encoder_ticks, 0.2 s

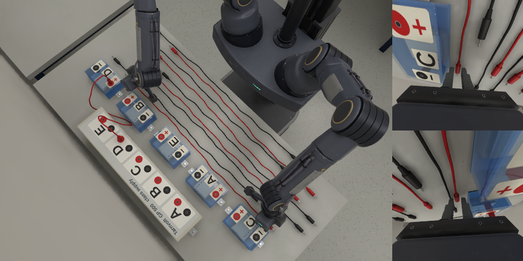R joints 11 53 15 98 -84 69 -27, 500 -312 26, 8 -60 -79, 100 0 10, 18. L joints 18 41 -4 95 -61 35 -61, 503 438 27, 14 34 -93, -99 -1 -16, 18. Torso joints 510. Base. Camera 690 268 1131, -20 -21 -96, -73 68 0
2168,2650,2218,3166,1088,2835,1743,18,2258,2516,2004,3128,1350,2450,1353,18,510,0,0,2048

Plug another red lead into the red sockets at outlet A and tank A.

2169,2658,2216,3156,1085,2832,1741,18,2257,2523,2000,3126,1345,2445,1360,18,510,0,0,2048
